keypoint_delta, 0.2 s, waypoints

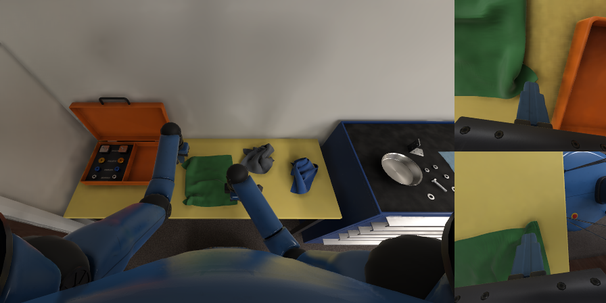R 36 815 284, 1 100 0, 0 0 -100, 0. L -226 815 473, 0 100 0, -100 0 7, 0. Base. Head 0 57. Camera 887, 0 84 54, 100 0 0

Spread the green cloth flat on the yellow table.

R497513493500501505500501496 L502512509497501499506500502 B500500500
